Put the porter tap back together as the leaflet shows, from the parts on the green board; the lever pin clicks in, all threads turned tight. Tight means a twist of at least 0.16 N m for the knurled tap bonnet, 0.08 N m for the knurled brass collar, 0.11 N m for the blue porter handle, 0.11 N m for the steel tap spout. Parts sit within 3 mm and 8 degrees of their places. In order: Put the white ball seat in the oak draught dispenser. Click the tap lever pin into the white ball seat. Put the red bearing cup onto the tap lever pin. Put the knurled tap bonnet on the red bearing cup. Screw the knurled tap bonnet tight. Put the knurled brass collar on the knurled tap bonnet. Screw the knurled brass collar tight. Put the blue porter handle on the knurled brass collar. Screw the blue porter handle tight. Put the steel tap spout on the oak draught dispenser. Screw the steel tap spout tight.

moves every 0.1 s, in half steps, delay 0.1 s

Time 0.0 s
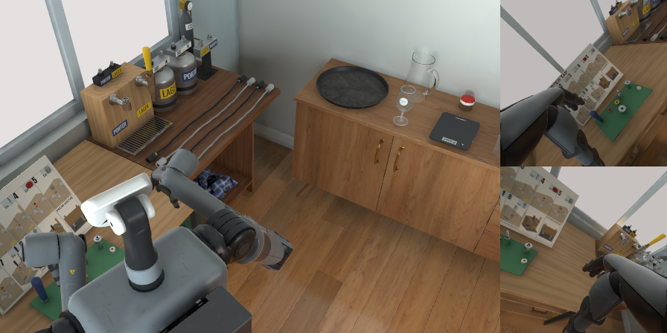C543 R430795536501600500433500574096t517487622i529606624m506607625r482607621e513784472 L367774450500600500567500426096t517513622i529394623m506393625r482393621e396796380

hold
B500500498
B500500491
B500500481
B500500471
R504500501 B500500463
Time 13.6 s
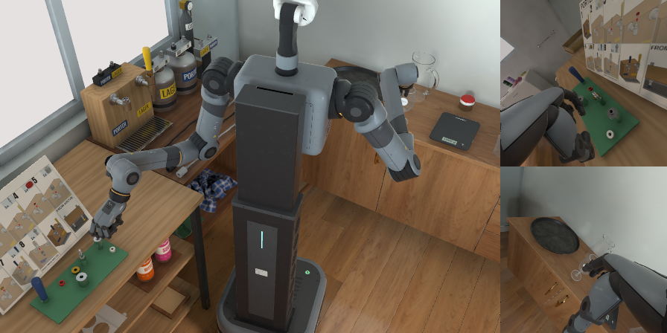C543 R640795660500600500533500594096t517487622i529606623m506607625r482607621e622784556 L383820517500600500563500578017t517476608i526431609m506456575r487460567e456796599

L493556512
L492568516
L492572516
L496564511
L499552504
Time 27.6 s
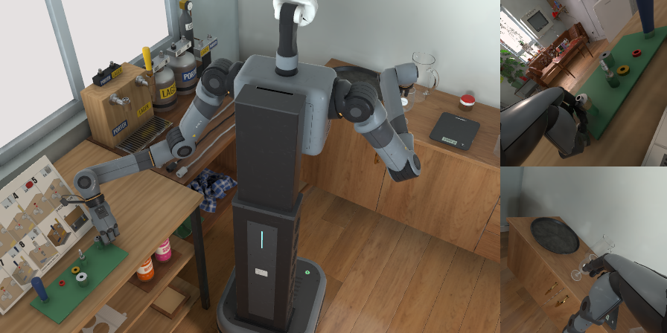C543 R640795660501600500533500594096t517487622i529606623m506607625r482607621e622784556 L374844530500600500440500580000t518461607i524450609m506456572r487460564e437789593

L500484500t500514501i502483501m500500502r500500502
L500482500t500513500i501485500m500500502r500500502
L500484500
L500486500i500497500
hold
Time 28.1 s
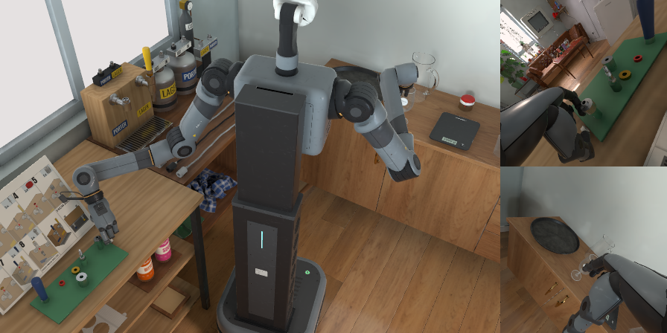C543 R640795660501600500533500594096t517487622i529606623m506607625r482607621e622784556 L373840530500600500440500580016t517476608i526431609m506456575r487460567e437789593

hold
hold
hold
hold
hold
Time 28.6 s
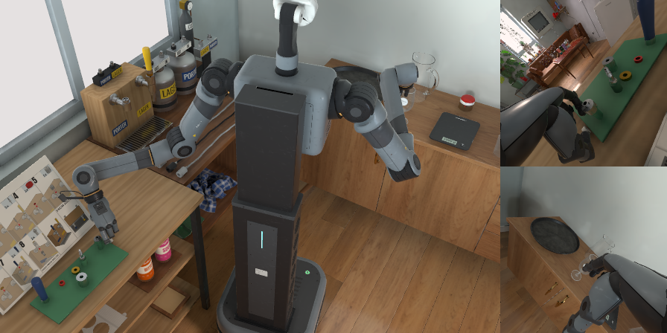C543 R640795660500600500533500594096t517487622i529606623m506607625r482607621e622784556 L374839530500600500440500580017t517477608i526431609m506456575r487460567e437789593

hold
L502488501500494500500
L503476503500486500500
L501472503500484500500
L498476499500484500500
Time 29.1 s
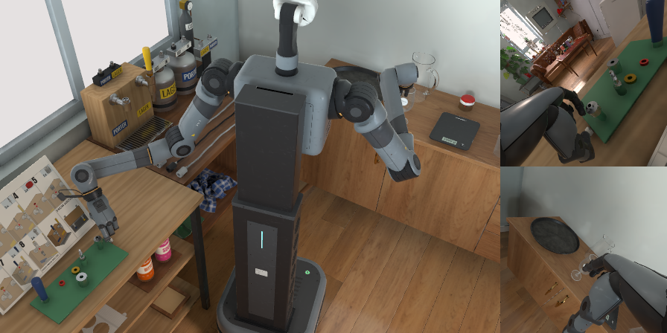C543 R640795660500600500533500594096t517487622i529606623m506607625r482607621e622784556 L374836530500600500435500576017t517477608i526431609m506456575r487460567e436788594

L499486497500490500500
hold
hold
hold
hold
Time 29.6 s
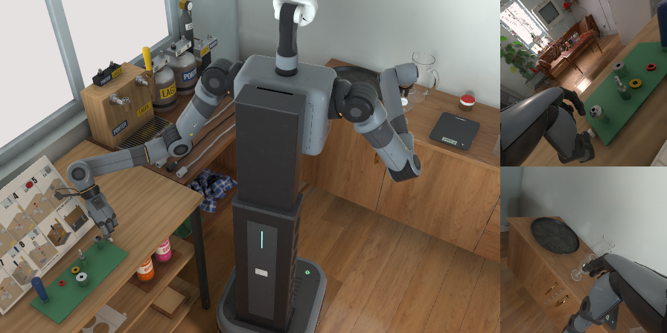C543 R640795660500600500533500594096t517487622i529606623m506607625r482607621e622784556 L374833530500600500430500572017t517477608i526431609m506456575r487460567e434787593

hold
hold
L502504494
L509508488
L516514480
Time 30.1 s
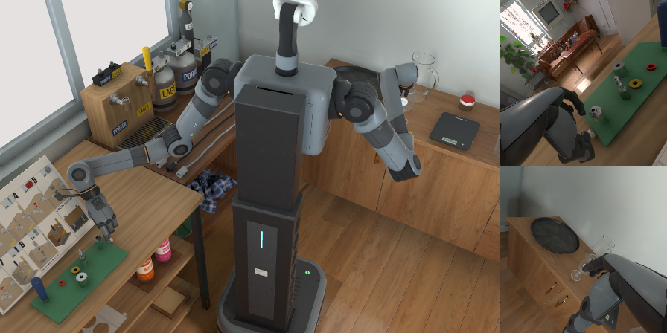C543 R640795660500600500533500594096t517487622i529606623m506607625r482607621e622784556 L374834529500600500431500572017t517477608i526431609m506456575r487460567e434787593

L519522473
L515528476
L513532483
L507530492
L503524497
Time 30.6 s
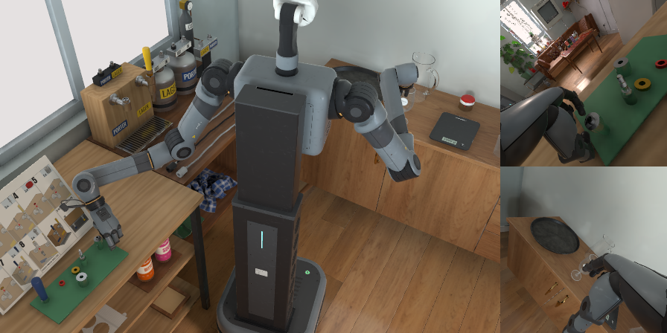C543 R640795660500600500533500594096t517487622i529606623m506607625r482607621e622784556 L378841524500600500430500572017t517477608i526431609m506456575r487460567e436788590

L500518500
L499514502
L501508503e508504495
L504502506e513506494
L505500508e513506500
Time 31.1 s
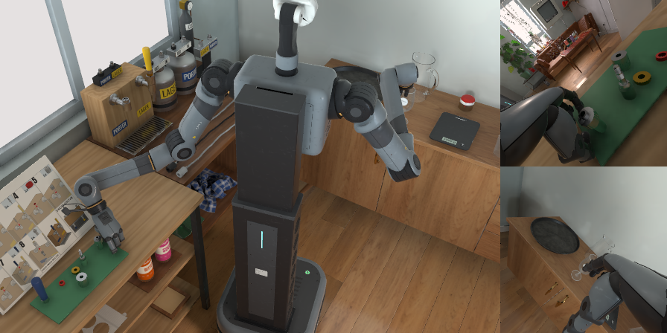C543 R640795660500600500533500594096t517487622i529606623m506607625r482607621e622784556 L378845524500600500430500572017t517477608i526431609m506456575r487460567e437788589

L505498510
L507500511
L505498508
L504492506
L502484505
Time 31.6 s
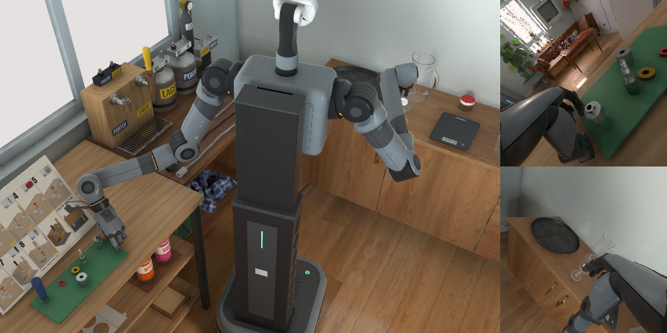C543 R640795660501600500533500594096t517487622i529606623m506607625r482607621e622784556 L380844526500600500431500572017t517477608i526431609m506456575r487460567e440790590

L499480508
L497476514
L495478526
L496482535
L496486528
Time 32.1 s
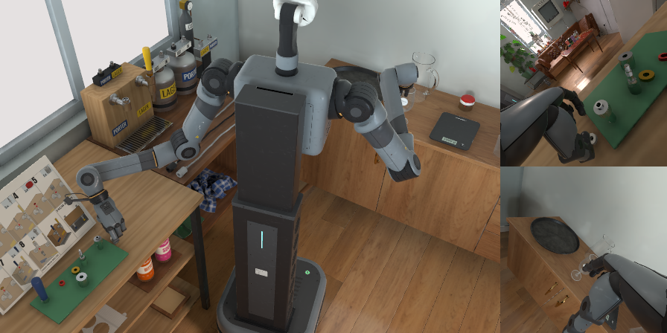C543 R640795660501600500533500594096t517487622i529606623m506607625r482607621e622784556 L379839531500600500431500572017t517477608i526431609m506456575r487460567e441790593

L498492518
L498496510
hold
hold
hold
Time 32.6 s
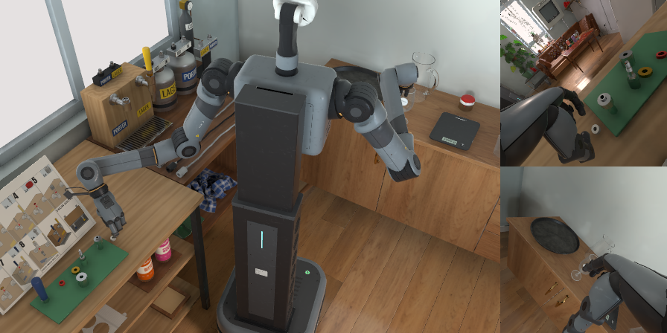C543 R640795660500600500533500594096t517487622i529606623m506607625r482607621e622784556 L379837535500600500431500572017t517477608i526431609m506456575r487460567e441791595

hold
hold
hold
L501512498
L499526497
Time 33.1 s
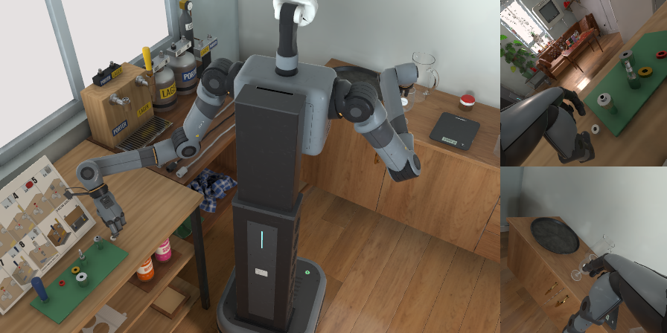C543 R640795660500600500533500594096t517487622i529606623m506607625r482607621e622784556 L379837535500600500431500572017t517477608i526431609m506456575r487460567e441791595

L499540497
L499548497
L500540500
L500524500
L500512500
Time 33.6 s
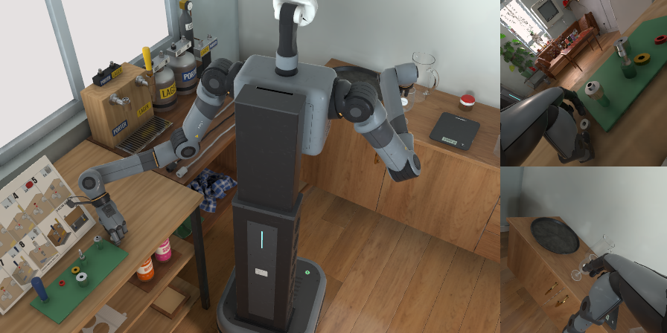C543 R640795660500600500533500594096t517487622i529606623m506607625r482607621e622784557 L379848534500600500430500572017t517477608i526431609m506456575r487460567e440791594

hold
L500506500
hold
hold
hold
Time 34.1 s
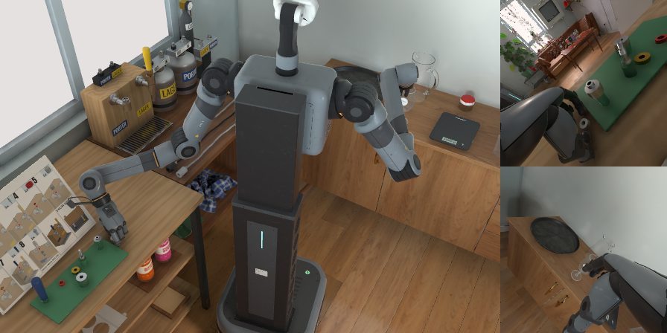C543 R640795660500600500533500594096t517487622i529606623m506607625r482607621e622784556 L379848534500600499430501572016t517477608i526431609m506456575r487460567e440791594

hold
Lt500495500i499505500
hold
hold
Li499505500
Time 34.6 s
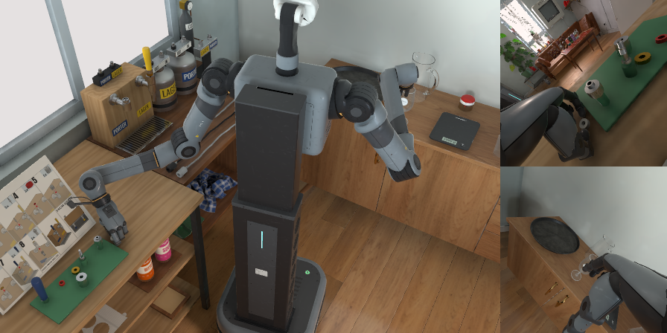C543 R640795660500600500533500594096t517487622i529606623m506607625r482607621e622784556 L379848534500600499430500572011t517473607i526435609m506456575r487460567e440791594

hold
Lt500498500i499505500
Lt500497500i499505500
hold
Lt501500500i500501499
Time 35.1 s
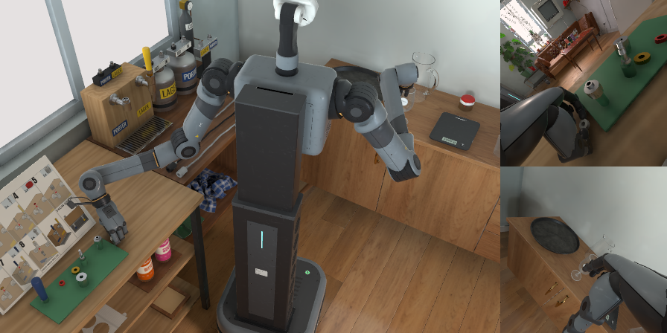C543 R640795660500600500533500594096t517487622i529606623m506607625r482607621e622784557 L379848534500600500430500572006t517471607i525441609m506456575r487460567e440791594

Lt501498499i500502498m500500497r500500497
L499500502
L500494500t501497499i500504499m500500497r500500497
L500488500m500500497r500500497
L502484501
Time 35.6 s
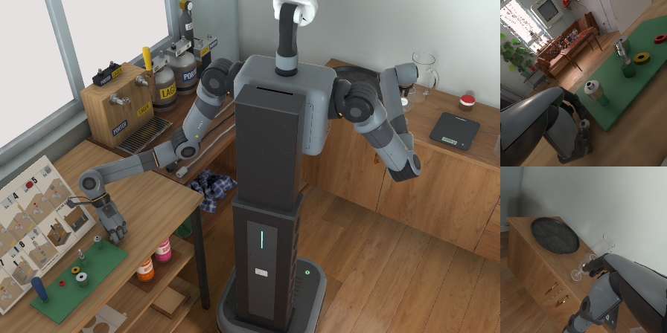C543 R640795660501600500533500594096t517487622i529606623m506607625r482607621e622784557 L379847534500600500430500572005t517470607i525441609m506456571r487460563e441791594

L502480501m500500497r500500497
L500476500
L500474500t500497499m500500497r500499498
L500476500
L500482500
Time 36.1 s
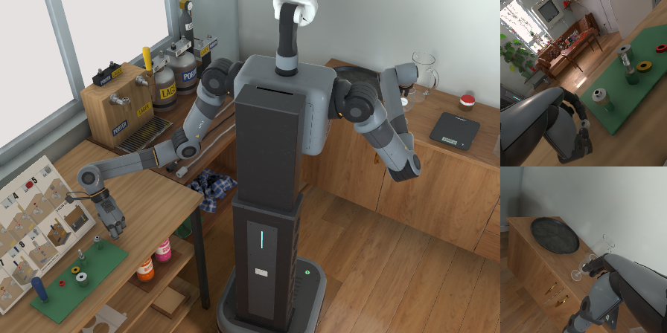C543 R640795660501600500533500594096t517487622i529606623m506607625r482607621e622784556 L379841534500600500430500572005t517470607i525441609m506456567r487459559e441791595

Lm500499498r500499499
L498498499
hold
hold
hold
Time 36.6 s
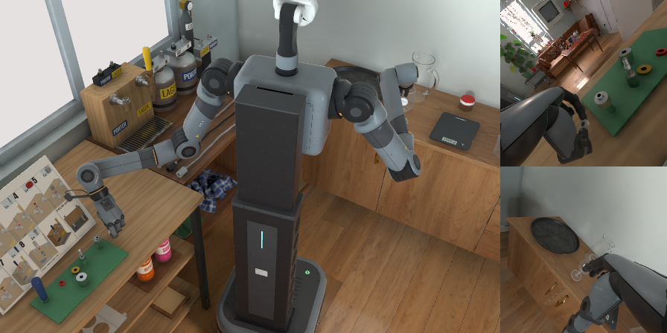C543 R640795660501600500533500594096t517487622i529606623m506607625r482607621e622784556 L379840534500600500430500572006t517470607i525441609m506455565r487458558e441791595

L500494513500508500500
L499486532500520500500
L498474557500536500500
L498464580500552500500e559524549
L499456602500566500500e564518577
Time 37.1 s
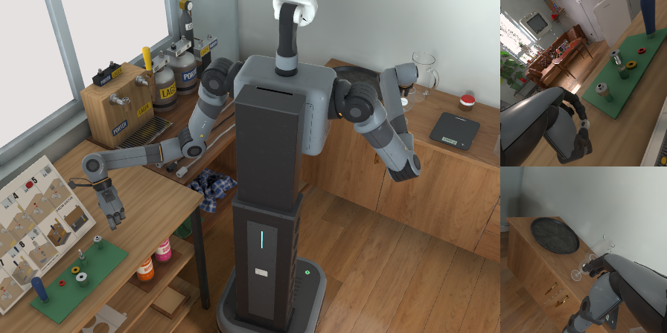C543 R640795660501600500533500594096t517487622i529606623m506607625r482607621e622784557 L378835543500600500447500585006t517470607i525441609m506455565r487458558e446793599

L500450611500574500500e563508602
L501446613500576500500e564500592
L502444611501576498500
L502442611501576498500
L501442609500574500500
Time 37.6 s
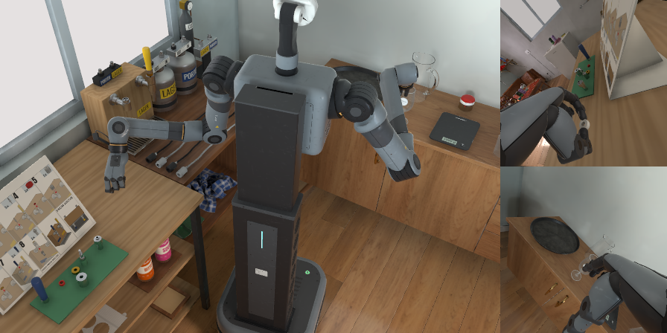C543 R640795660501600500533500594096t517487622i529606623m506607625r482607621e622784556 L378821573500600500514500599006t517470607i525441609m506455565r487458558e464796619

L499440608502570501500
L496440609503568499500
L490438607501564498500
L487436606502560501500
L484434603502556501500
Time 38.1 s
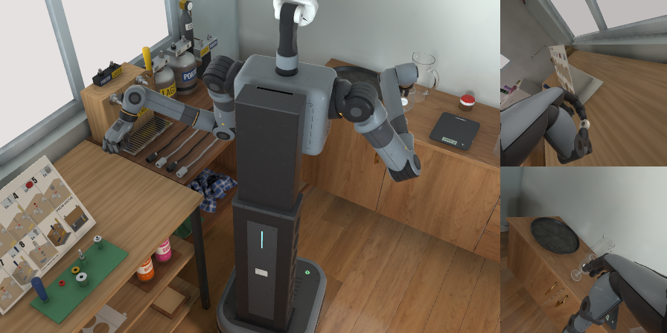C543 R640795660501600500533500594096t517487622i529606623m506607625r482607621e622784556 L377804603500600499571500570006t517470607i525441609m506455565r487458558e475795624

L484432603503552499500
L484432603503552499500
L485434605502552501500e457486525
L489438607502554501500
L492440608501556498500
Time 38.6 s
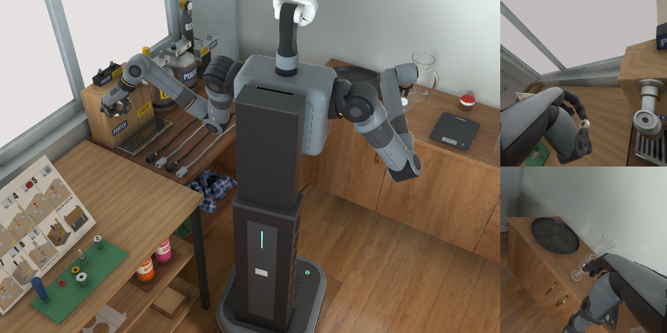C543 R640795660500600500533500594096t517487622i529606623m506607625r482607621e622784556 L373785632500600499597500526006t517470607i525441609m506455565r487458558e467792631

L500442611501558498500
L504446612502560501500
L509450614503560499500
L513452616503560499500
L516454614503560499500
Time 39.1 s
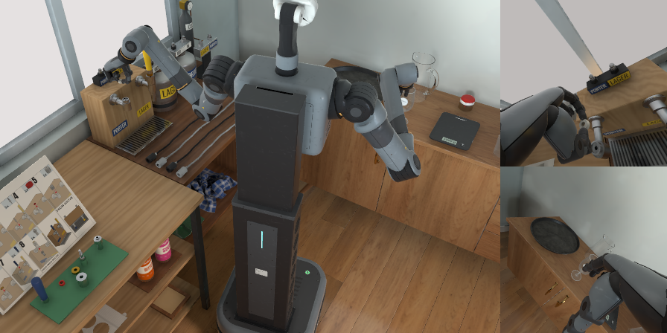C543 R640795660500600500533500594096t517487622i529606623m506607625r482607621e622784557 L374770663500600499595500470006t517470607i525441609m506455565r487458558e457785641

L518456613503556499500
L519460605503550499500
L516466591503540499500
L510476565503528499500
L506486541503516499500
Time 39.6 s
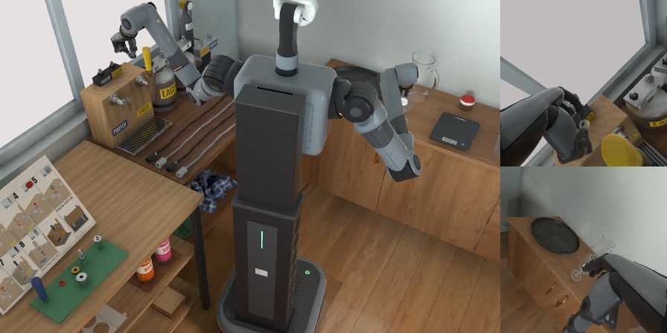C543 R640795660500600500533500594096t517487622i529606623m506607625r482607621e622784556 L379759691500600499572500431006t517470607i525441609m506455565r487458558e452775651

L502494518
L500498504
hold
L500500500500500500500
hold
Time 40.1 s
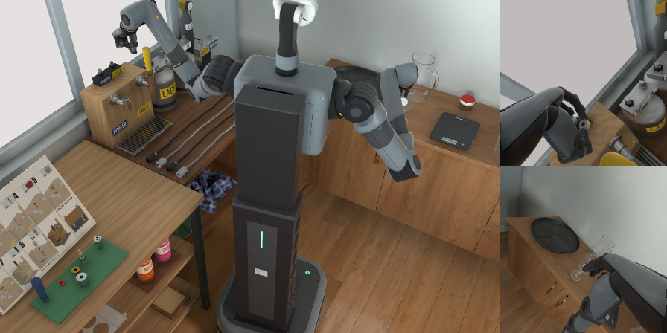C543 R640795660500600500533500594096t517487622i529606623m506607625r482607621e622784556 L380758695500600500569500427006t517470607i525441609m506455565r487458558e451772653

hold
hold
B496500500
B485500500
B470500500
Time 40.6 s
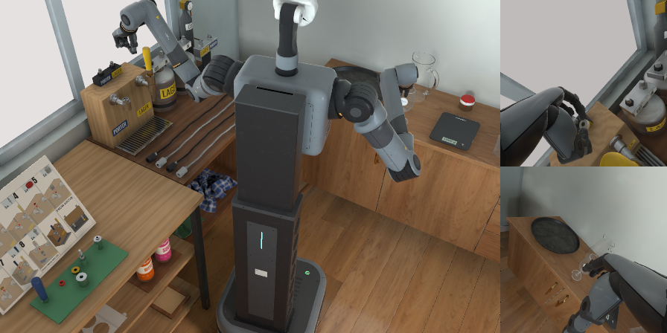C543 R640796659500600499533501594096t517487622i529606623m506607625r482607621e622784554 L379758694500600499569500427006t517470607i525441609m506455565r487458558e450772651

B456500501
B448500501
Lt502497500i500505498 B445500501
B448500501
B456500501
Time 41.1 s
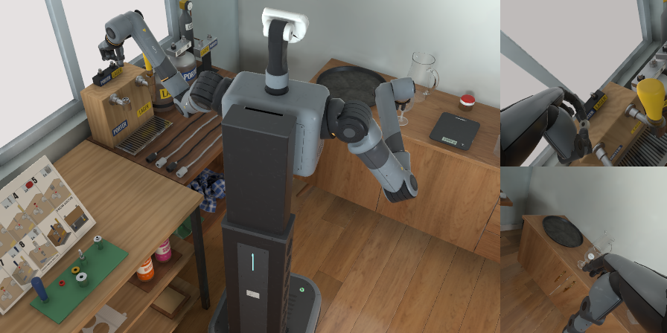C543 R631795634501600500533500594096t517487622i529606623m506607625r482607621e615784534 L370758668500600500569500427006t517470607i525441609m506455565r487458558e443772630

B469500500
B485500500
hold
hold
hold
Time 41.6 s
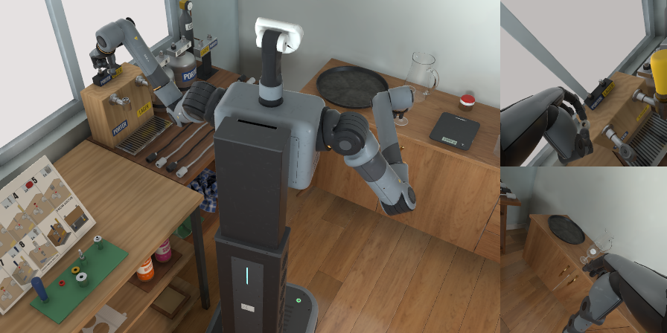C543 R627795624501600500533500594096t517487622i529606623m506607625r482607621e610784521 L367758658500600500569500428006t518471608i525442609m506455565r487458558e438772617

hold
hold
hold
hold
hold
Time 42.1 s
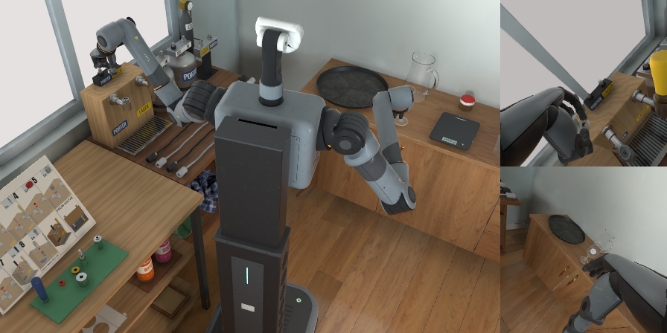C543 R627795624501600500533500594096t517487622i529606623m506607625r482607621e610784521 L367758658500600500569500428006t518471608i525442609m506455565r487458558e438772617

hold
L504510495
L512522490
L527542484
L539560480t500496499i500504498
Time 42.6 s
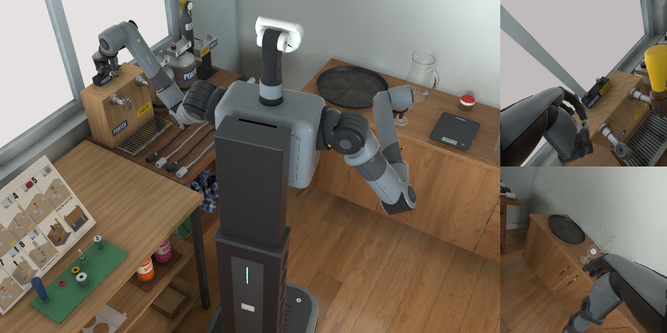C543 R627795625501600500533500594096t517487622i529606623m506607625r482607621e610784521 L369761657500600500569500428006t518471608i525442609m506455565r487458558e440774616

L545566476
L546562474
L535546481
L519528488
L508514496
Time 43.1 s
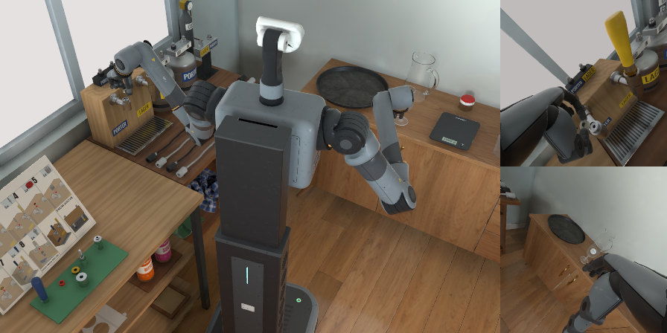C543 R628795625501600500533500594096t517487622i529606623m506607625r482607621e610784521 L380777652500600500569500427006t517471608i525442609m506455565r487458558e454786607

hold
hold
hold
hold
hold
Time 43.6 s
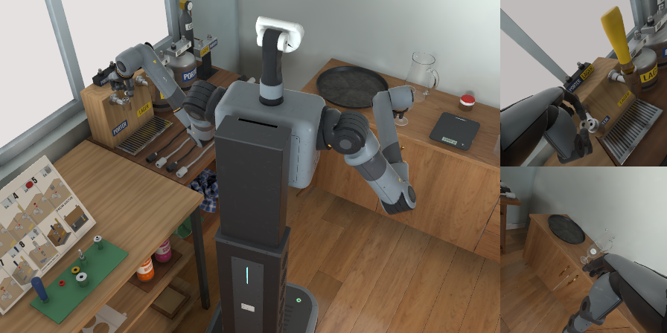C543 R628795625501600500533500594096t517487622i529606623m506607625r482607621e610784521 L380778651500600500569500428006t517471608i525442609m506455565r487458558e455787605

hold
L497506503
L491514507497500501500
L485524512495500502500
L483528513495500502500
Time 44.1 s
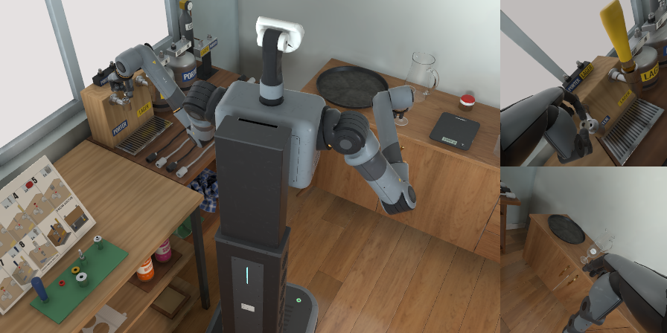C543 R628795625500600500533500594096t517487622i529606623m506607625r482607621e610784521 L379780652500600498569499427006t517471608i525442609m506455565r487458558e455787605

L488526510
L494520504499500502500
hold
L500502500
L500500500
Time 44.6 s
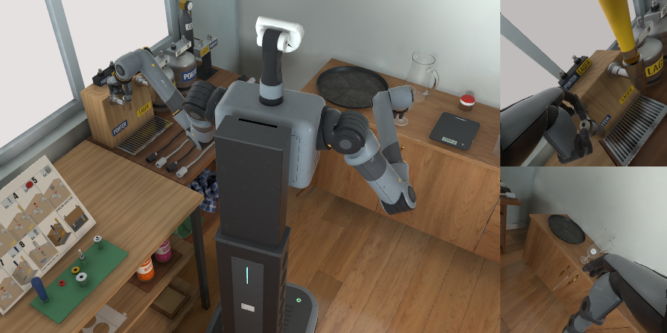C543 R628795625500600500533500594096t517487622i529606623m506607625r482607621e610784521 L376785654498600496569498428006t517471608i525442609m506455565r487458558e455788604

hold
hold
hold
hold
L500504500
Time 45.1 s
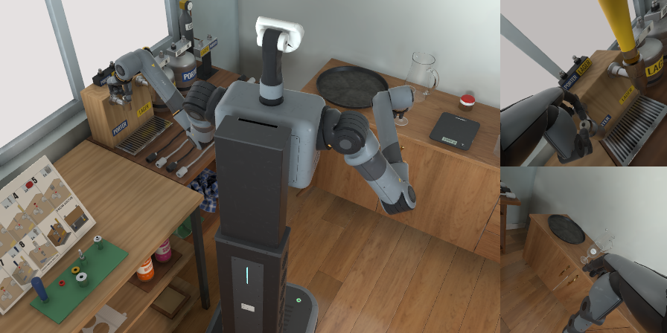C543 R627795625500600500533500594096t517487622i529606623m506607625r482607621e610784521 L376785654498600496569499428006t517471608i525442609m506455565r487458558e455788603

L500506500
L500506500
hold
hold
hold
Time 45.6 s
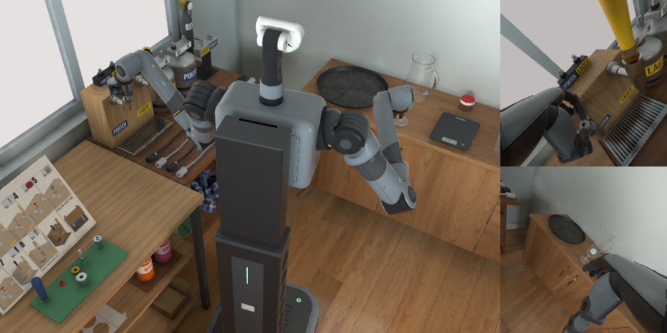C543 R628795625500600500533500594096t517487622i529606623m506607625r482607621e610784521 L376786654498600497569499428006t517471608i525442609m506455565r487458558e455788603

hold
hold
hold
Lt500498499i500502499
Lt501500500i500501500
